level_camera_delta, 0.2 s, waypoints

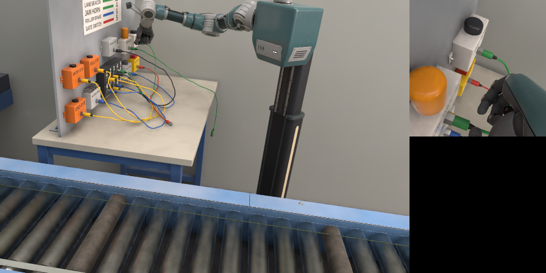R -312 417 1886, -35 93 -10, 15 16 97, 9, tips 17 30 106, 18 64 108, 6 44 74, -10 40 66, -22 39 59. Base. Camera 1486, 4 43 90, 100 -9 0

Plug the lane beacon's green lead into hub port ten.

R611512518532491500503t500498500i499502500m500500500r500500500l500500500 B500500500
